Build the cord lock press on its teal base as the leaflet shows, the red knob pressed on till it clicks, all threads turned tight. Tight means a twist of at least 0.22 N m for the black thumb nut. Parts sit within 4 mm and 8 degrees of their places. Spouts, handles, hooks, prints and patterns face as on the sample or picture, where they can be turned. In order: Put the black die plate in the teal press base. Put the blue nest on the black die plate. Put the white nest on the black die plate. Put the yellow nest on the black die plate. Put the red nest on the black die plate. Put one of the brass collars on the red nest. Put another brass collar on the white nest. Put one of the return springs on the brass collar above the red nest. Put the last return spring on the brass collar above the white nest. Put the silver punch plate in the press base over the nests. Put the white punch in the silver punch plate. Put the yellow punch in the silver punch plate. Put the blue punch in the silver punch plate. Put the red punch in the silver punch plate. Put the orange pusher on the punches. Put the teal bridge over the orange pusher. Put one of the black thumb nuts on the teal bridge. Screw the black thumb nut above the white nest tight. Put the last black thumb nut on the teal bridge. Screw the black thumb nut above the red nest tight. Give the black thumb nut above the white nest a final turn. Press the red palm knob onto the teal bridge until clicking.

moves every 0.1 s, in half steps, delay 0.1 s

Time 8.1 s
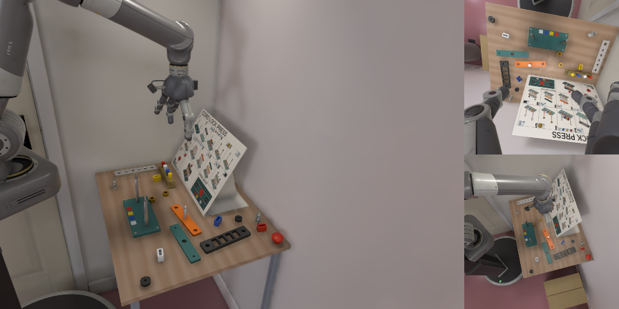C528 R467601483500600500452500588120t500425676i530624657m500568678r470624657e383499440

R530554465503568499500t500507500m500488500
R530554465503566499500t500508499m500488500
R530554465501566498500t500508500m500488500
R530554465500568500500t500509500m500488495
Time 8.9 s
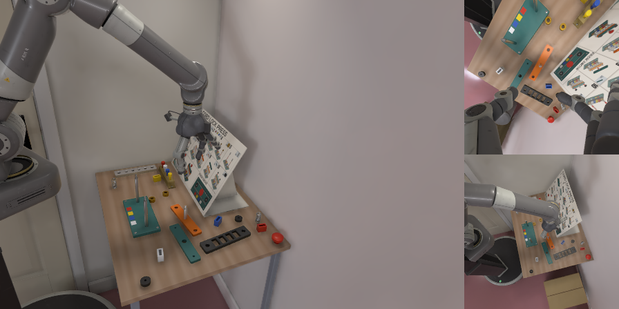C528 R480626468501600500552499585073t500443676i530624657m500540670r470624657e396505445

R530554465501568498500t500511493m500500499
R531556468501566498500t500507497m500497499
R534558471503566499500t500511500i500497502m500485496r500497502
R537560470503568499500t500503495i500500499m500501500r500500499
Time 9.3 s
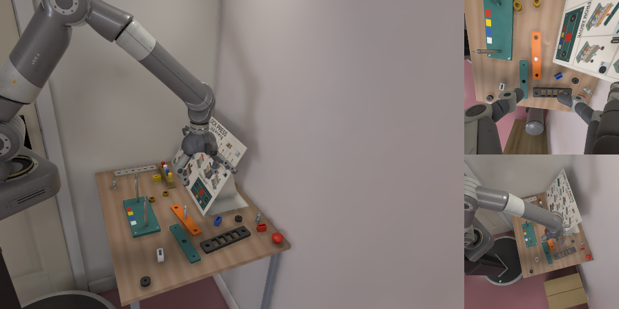C528 R487638461502600500588498548060t500454672i530624657m500538668r470624657e405511449

R537562470500568500500t500506498i500499501m500495499r500499501
R536564473500566500500t500511496i500495504m500489497r500495504
R537564476501566498500t500498496i500501499m500506501r500501499
R537564474501568498500t500496497
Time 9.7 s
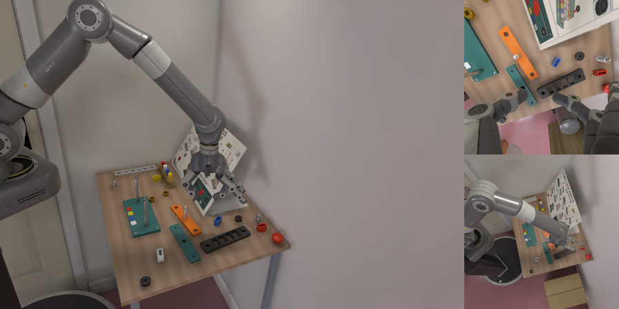C528 R495652455501600500600499498040t500464669i530621660m500527665r470621660e416520454

R538564472500568500500
R537564474500566500500m500505501
R537562474499566497500
R535560475499564497500
